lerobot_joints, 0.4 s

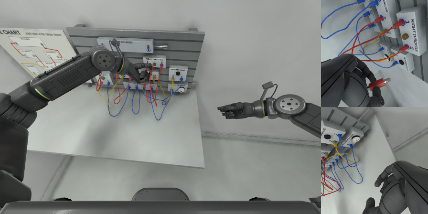R joints 0 84 -15 116 125 -42 72, 431 -239 218, -1 99 -11, 58 -8 -81, 14, tips 14 21 91, 14 58 92, 5 37 62, -8 34 56, -18 33 50. L joints 74 44 -69 102 91 -51 149, 571 30 304, 25 -97 -5, -21 -10 97, 2, tips 14 -28 90, 15 -47 91, 5 -37 53, -9 -35 47, -18 -35 42. Torso joints 709. Base. Head 0 52. Camera 129 -1 612, 62 0 -78, 0 -100 0
{"right_j1.pos": 0.1, "right_j2.pos": 83.7, "right_j3.pos": -14.6, "right_j4.pos": 116.0, "right_j5.pos": 125.5, "right_j6.pos": -42.1, "right_j7.pos": 72.5, "right_grip.pos": 17, "right_thumb_x.pos": 14.1, "right_thumb_y.pos": 20.7, "right_thumb_z.pos": 90.7, "right_index_x.pos": 14.2, "right_index_y.pos": 57.9, "right_index_z.pos": 91.5, "right_middle_x.pos": 5.3, "right_middle_y.pos": 36.9, "right_middle_z.pos": 62.1, "right_ring_x.pos": -8.4, "right_ring_y.pos": 34.0, "right_ring_z.pos": 55.7, "right_little_x.pos": -17.6, "right_little_y.pos": 33.3, "right_little_z.pos": 49.9, "left_j1.pos": 74.0, "left_j2.pos": 44.2, "left_j3.pos": -69.3, "left_j4.pos": 101.7, "left_j5.pos": 91.5, "left_j6.pos": -50.9, "left_j7.pos": 149.1, "left_grip.pos": 2, "left_thumb_x.pos": 14.2, "left_thumb_y.pos": -28.0, "left_thumb_z.pos": 90.0, "left_index_x.pos": 15.5, "left_index_y.pos": -47.4, "left_index_z.pos": 90.9, "left_middle_x.pos": 5.4, "left_middle_y.pos": -37.3, "left_middle_z.pos": 53.0, "left_ring_x.pos": -8.8, "left_ring_y.pos": -35.0, "left_ring_z.pos": 47.2, "left_little_x.pos": -18.4, "left_little_y.pos": -35.2, "left_little_z.pos": 42.5, "t1.pos": 708.6, "forward.pos": 0.0, "left.pos": 0.0, "turn_left.pos": 0.0, "pan.pos": -0.1, "tilt.pos": 51.6}

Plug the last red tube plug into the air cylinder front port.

{"right_j1.pos": 0.1, "right_j2.pos": 83.7, "right_j3.pos": -14.6, "right_j4.pos": 116.0, "right_j5.pos": 125.5, "right_j6.pos": -42.1, "right_j7.pos": 72.4, "right_grip.pos": 18, "right_thumb_x.pos": 14.1, "right_thumb_y.pos": 20.0, "right_thumb_z.pos": 91.3, "right_index_x.pos": 14.1, "right_index_y.pos": 57.8, "right_index_z.pos": 91.5, "right_middle_x.pos": 5.3, "right_middle_y.pos": 36.9, "right_middle_z.pos": 62.2, "right_ring_x.pos": -8.5, "right_ring_y.pos": 34.3, "right_ring_z.pos": 55.3, "right_little_x.pos": -17.4, "right_little_y.pos": 33.3, "right_little_z.pos": 50.0, "left_j1.pos": 76.2, "left_j2.pos": 36.0, "left_j3.pos": -66.8, "left_j4.pos": 83.6, "left_j5.pos": 96.7, "left_j6.pos": -53.7, "left_j7.pos": 155.1, "left_grip.pos": 0, "left_thumb_x.pos": 16.1, "left_thumb_y.pos": -42.3, "left_thumb_z.pos": 82.2, "left_index_x.pos": 18.3, "left_index_y.pos": -34.2, "left_index_z.pos": 83.3, "left_middle_x.pos": 5.4, "left_middle_y.pos": -36.8, "left_middle_z.pos": 53.7, "left_ring_x.pos": -9.0, "left_ring_y.pos": -35.2, "left_ring_z.pos": 47.1, "left_little_x.pos": -18.1, "left_little_y.pos": -35.2, "left_little_z.pos": 42.3, "t1.pos": 708.6, "forward.pos": 0.0, "left.pos": 0.1, "turn_left.pos": 0.0, "pan.pos": -0.1, "tilt.pos": 51.4}
